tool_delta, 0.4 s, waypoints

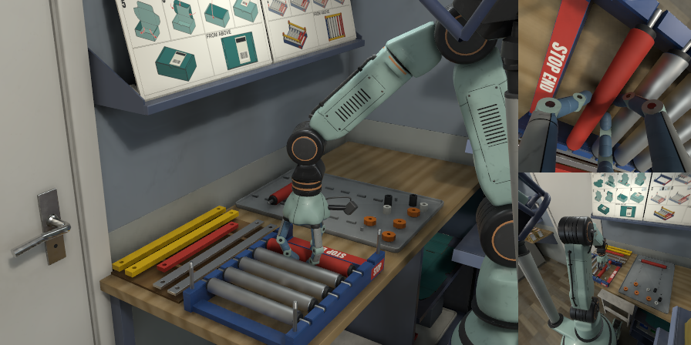R 93 632 1116, 1 100 -1, -59 0 -81, 31, tips 0 -29 147, 18 11 145, -17 12 144. Base. Camera 1527, 0 37 93, 100 1 0

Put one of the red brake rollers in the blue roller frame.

R501500500500500500506t500498500i503501500m497501500 B500500500
